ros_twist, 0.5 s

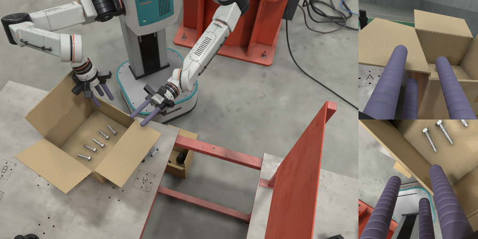R 554 -406 1027, 22 14 -96, 50 -86 -1, 46. L 707 -328 1025, 38 -92 -2, -84 -35 40, 46. Camera 1262 -430 1989, -45 21 -87, 45 89 -1

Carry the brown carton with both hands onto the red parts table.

right_twist: {linear: {x: -0.018, y: -0.014, z: 0.158}, angular: {x: 0.00, y: 0.00, z: 0.00}}
right_gripper: {position: 0.046}
left_twist: {linear: {x: -0.061, y: 0.146, z: 0.039}, angular: {x: 0.00, y: 0.00, z: 0.00}}
left_gripper: {position: 0.046}
